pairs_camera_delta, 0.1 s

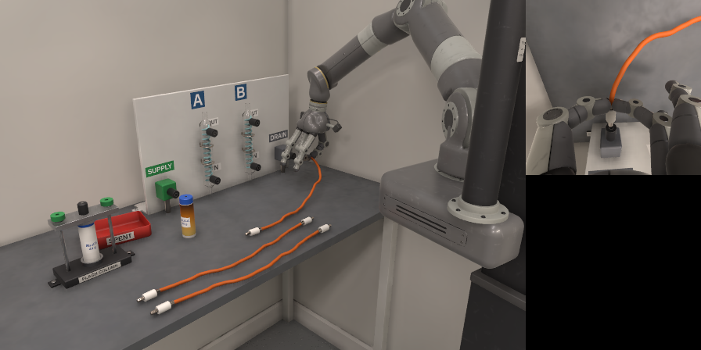R 160 -56 1545, -11 92 38, -74 18 -65, 0, tips 0 -16 157, 30 95 176, 0 8 160, -30 94 176. Base. Camera 581, -2 -94 -35

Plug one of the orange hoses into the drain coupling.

position x=-2 y=-1 z=+4 rotation rx=+0.3 ry=+0.2 rz=+0.1 grip=-1 thumb thumb_x=+0 thumb_y=+12 thumb_z=-6 index index_x=+0 index_y=-7 index_z=+3 middle middle_x=+0 middle_y=-21 middle_z=-13 ring ring_x=+0 ring_y=-7 ring_z=+3 | base forward=+0 left=+0 turn_left=+0.0
